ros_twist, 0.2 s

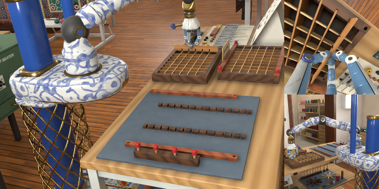R 367 546 69, 0 0 -100, 0 100 0, 0, tips 0 -11 146, 5 3 146, -6 3 146. Base. Camera 871 -1140 671, -39 81 -44, 92 38 -12

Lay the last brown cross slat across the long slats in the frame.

twist: {linear: {x: 0.004, y: 0.007, z: -0.007}, angular: {x: -0.02, y: -0.03, z: 0.00}}
gripper: {position: 0.007}
thumb: {thumb_x: 0.000, thumb_y: 0.000, thumb_z: 0.000}
index: {index_x: 0.000, index_y: 0.000, index_z: 0.000}
middle: {middle_x: 0.000, middle_y: 0.000, middle_z: 0.000}
cmd_vel: {linear: {x: 0.000, y: 0.000}, angular: {z: 0.00}}
